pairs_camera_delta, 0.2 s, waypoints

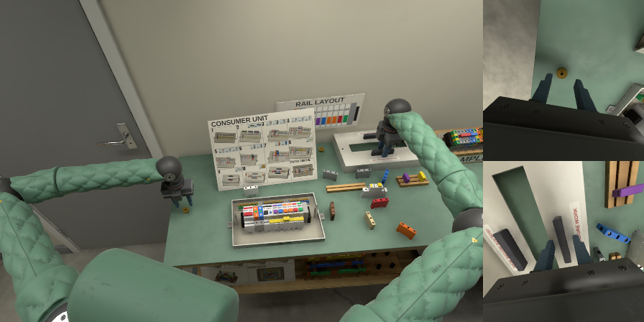R 589 -43 1222, 9 67 73, 5 73 -68, 36. L -226 166 1152, 10 68 73, 99 -13 -2, 43. Camera 992, -10 -67 -73

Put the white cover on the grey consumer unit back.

R: position x=+1 y=+3 z=+4 rotation rx=+0.1 ry=+0.0 rz=+0.0 grip=-36 | L: position x=+0 y=+0 z=+0 rotation rx=+0.0 ry=+0.1 rz=+0.0
